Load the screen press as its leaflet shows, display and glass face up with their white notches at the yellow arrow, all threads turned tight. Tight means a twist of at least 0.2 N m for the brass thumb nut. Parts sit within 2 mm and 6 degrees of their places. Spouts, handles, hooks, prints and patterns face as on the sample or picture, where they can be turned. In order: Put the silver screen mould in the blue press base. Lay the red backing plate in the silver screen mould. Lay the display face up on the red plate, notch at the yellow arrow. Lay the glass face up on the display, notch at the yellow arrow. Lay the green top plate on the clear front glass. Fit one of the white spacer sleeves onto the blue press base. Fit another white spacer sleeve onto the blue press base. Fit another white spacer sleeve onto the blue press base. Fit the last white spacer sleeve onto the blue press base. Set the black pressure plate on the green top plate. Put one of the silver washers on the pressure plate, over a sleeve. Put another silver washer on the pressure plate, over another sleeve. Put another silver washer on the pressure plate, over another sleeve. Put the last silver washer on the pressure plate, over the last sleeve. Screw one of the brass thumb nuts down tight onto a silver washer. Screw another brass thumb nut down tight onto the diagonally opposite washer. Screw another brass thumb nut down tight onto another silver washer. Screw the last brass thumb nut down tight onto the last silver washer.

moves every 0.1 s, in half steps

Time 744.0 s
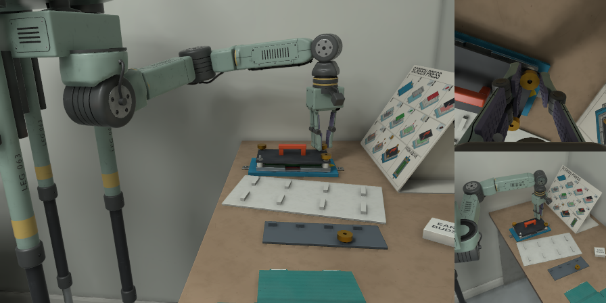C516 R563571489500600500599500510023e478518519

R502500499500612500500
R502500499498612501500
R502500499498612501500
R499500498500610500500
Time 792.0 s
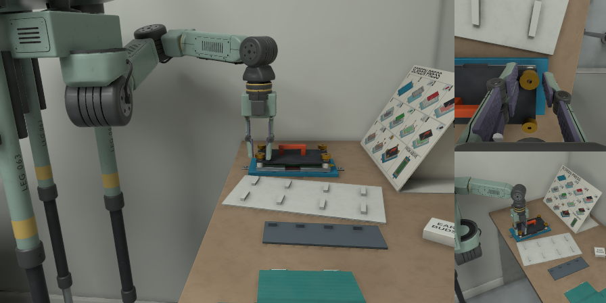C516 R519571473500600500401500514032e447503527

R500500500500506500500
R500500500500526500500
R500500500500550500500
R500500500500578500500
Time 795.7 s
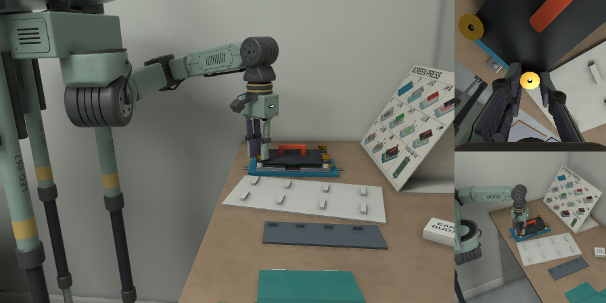C516 R519571473499600500559500419023e451524530

R501500502499518498500
hold
hold
R503500501500500500510
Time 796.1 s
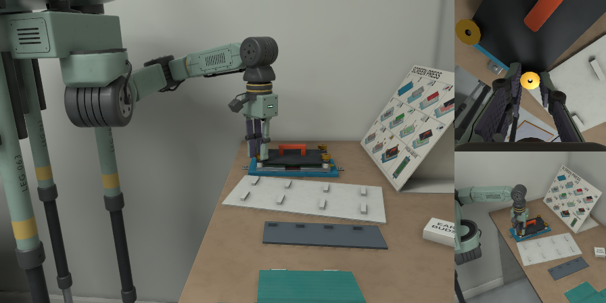C516 R519571473499600500555500417023e451524530

hold
hold
hold
hold
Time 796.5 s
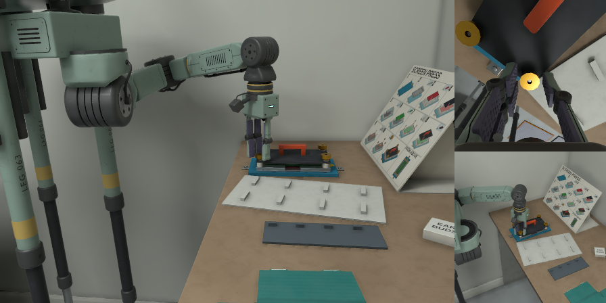C516 R519571473499600500555500417033e451524530

R500492500e496486501
R500482500e494470499
R500468500e492450496
R500454500500500500537e494452495
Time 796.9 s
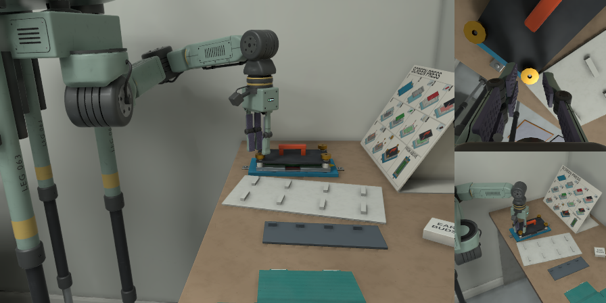C516 R519566473500600500555500417033e450518530

R500438500
R500430500
R499434498e495448489
R500444500e487434485
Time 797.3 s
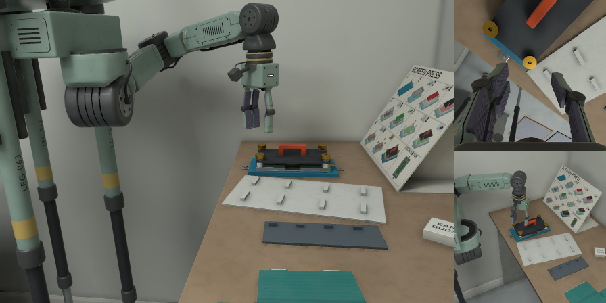C516 R519553473500600500555500417056e450508528

R500462500e492456488
R500478500e497482495
R500492500
hold
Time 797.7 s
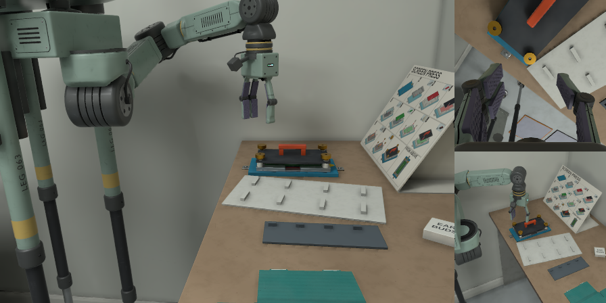C516 R519547473500600500555500417070e448502526

hold
hold
hold
hold
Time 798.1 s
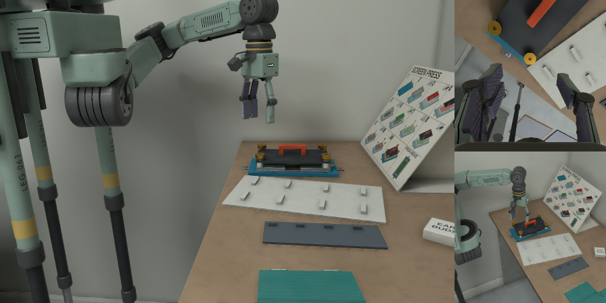C516 R519547473499600500555500417070e448502527

hold
hold
hold
hold
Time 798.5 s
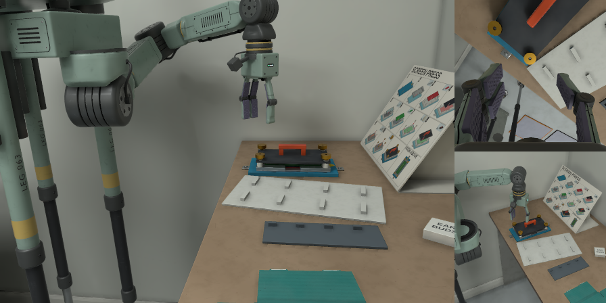C516 R519547473499600500555500417070e448502527

done
